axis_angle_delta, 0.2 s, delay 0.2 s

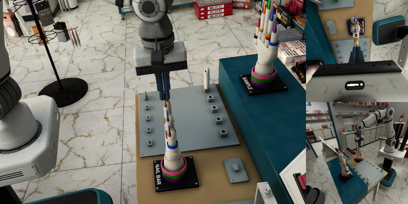R 523 -223 243, 0 0 -100, -99 14 0, 1. Camera 430 -781 649, 9 79 -60, 97 -20 -12

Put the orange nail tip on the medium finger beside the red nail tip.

position: 0.0 0.0 -0.6; rotation: -0.36 -0.93 -0.07 0.1; gripper: 0.0
